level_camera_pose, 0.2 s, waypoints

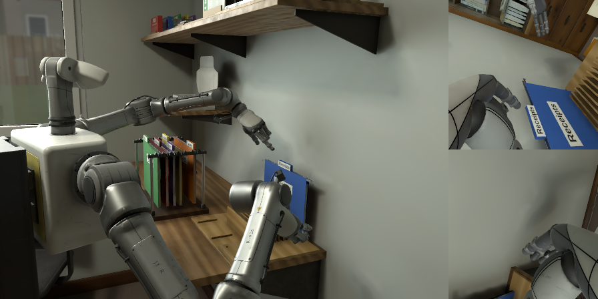R 205 406 1002, 31 18 94, 61 71 -34, 104, tips 9 -10 133, 25 112 135, 7 113 135, -11 113 131. L 156 292 1403, 53 82 21, -43 5 90, 70, tips 9 8 134, 16 -110 135, 7 -47 80, -11 -43 71. Base. Camera 619, 0 22 98, 100 -2 0
R551601501531518594561571466104t500500500i500500500m500500500r500500500 L539573601553582521457505590070t500500500i500500500m500500500r500500500 B500500500

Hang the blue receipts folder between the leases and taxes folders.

R551601500530517594562571467104 L556577590554581522457505590071t500500499i500500501r500500499
